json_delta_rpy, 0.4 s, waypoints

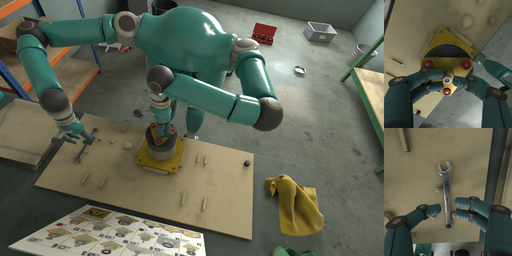R 460 -301 54, 0 1 -100, 1 -100 -1, 22, tips 0 -20 130, 12 19 131, -12 19 131. L 389 6 177, 0 0 -100, -85 -53 0, 14, tips 0 16 129, 12 -15 131, -12 -15 130. Base. Camera 774 139 766, -59 -4 -81, -23 97 12

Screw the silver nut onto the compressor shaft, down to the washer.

{"right": {"thumb": {"thumb_x": 0.0, "thumb_y": -0.6, "thumb_z": 0.0}, "index": {"index_x": 0.0, "index_y": 0.1, "index_z": -0.1}, "middle": {"middle_x": 0.0, "middle_y": 0.1, "middle_z": -0.1}}, "left": {"position": {"x": 0.8, "y": -1.2, "z": 0.0}, "rotation": {"roll": 0.4, "pitch": -0.3, "yaw": 50.3}, "thumb": {"thumb_x": 0.0, "thumb_y": 0.4, "thumb_z": -0.7}, "index": {"index_x": 0.0, "index_y": -0.1, "index_z": -0.1}, "middle": {"middle_x": 0.0, "middle_y": -0.1, "middle_z": -0.1}}, "base": {"forward": 0.1, "left": 0.1, "turn_left": 0.0}}
